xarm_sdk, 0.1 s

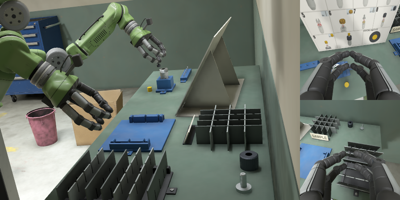R 599 -304 167, 69 16 -71, 23 -97 0, 17, tips 18 -16 146, 18 17 146, -18 17 146, -18 -17 146. L 583 361 152, 67 -18 -72, -26 -97 0, 0, tips 18 6 146, 18 -7 146, -18 -9 147, -18 9 147. Base. Camera 947 -1048 469, -28 91 -32, 96 25 -12
right.set_servo_cartesian([598.9, -303.6, 167.0, 179.8, -45.0, 13.4])
right.set_gripper_position(115)
right.move_thumb(18.4, -16.4, 146.2)
right.move_index(18.4, 16.7, 146.1)
right.move_middle(-18.4, 16.7, 146.1)
right.move_ring(-18.4, -16.7, 146.1)
left.set_servo_cartesian([582.9, 360.9, 151.8, 179.8, -43.9, -14.7])
left.set_gripper_position(0)
left.move_thumb(18.4, 5.5, 146.3)
left.move_index(18.4, -7.4, 145.8)
left.move_middle(-18.4, -8.9, 146.9)
left.move_ring(-18.4, 9.0, 147.2)
base.move(0.0, 0.0, 0.0)

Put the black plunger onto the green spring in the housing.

right.set_servo_cartesian([599.1, -303.5, 166.9, 179.8, -45.0, 13.4])
right.set_gripper_position(117)
right.move_thumb(18.4, -16.6, 146.2)
right.move_index(18.4, 17.0, 146.2)
right.move_middle(-18.4, 17.0, 146.2)
right.move_ring(-18.4, -17.0, 146.2)
left.set_servo_cartesian([587.6, 399.5, 148.0, 179.8, -43.9, -11.6])
left.move_thumb(18.4, 2.7, 145.0)
left.move_index(18.4, -4.3, 144.9)
left.move_middle(-18.4, -2.0, 144.3)
left.move_ring(-18.4, 2.1, 144.5)
base.move(-0.1, -0.1, 0.0)
